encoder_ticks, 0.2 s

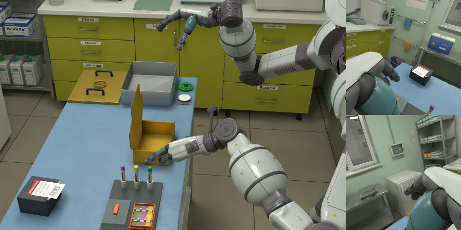R joints 59 34 -16 132 14 -102 89, 692 -232 471, 69 36 -63, 61 -76 23, 119, tips 21 -14 152, 30 130 154, 6 130 155. L joints 49 58 -43 133 15 -74 119, 665 206 233, 54 -48 -69, -72 -69 -9, 85, tips 21 14 152, 22 -130 153, 8 -54 93. Torso joints 533. Base. Camera 511 1496 1247, 8 -83 -55, -100 -10 0
2722,2432,1860,3554,2206,884,3056,119,21,-14,152,30,130,154,6,130,155,2608,2705,1555,3558,2215,1201,3403,85,21,14,152,22,-130,153,8,-54,93,533,0,0,2048

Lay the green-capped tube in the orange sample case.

2721,2432,1861,3554,2206,884,3056,119,21,-14,152,30,130,154,6,130,155,2619,2687,1541,3558,2241,1166,3419,85,21,13,152,22,-130,153,9,-54,94,533,0,0,2048
